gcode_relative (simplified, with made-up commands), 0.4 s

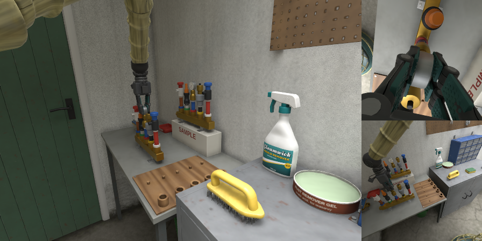R 879 -91 237, 0 -1 -100, 73 -69 0, 19. Camera 15 -543 449, 92 27 -28, 27 -96 -4

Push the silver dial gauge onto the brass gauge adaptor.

G91 G1 X-0.1 Y-0.3 Z-27.4 A0.0 B0.0 C0.0 S0.3
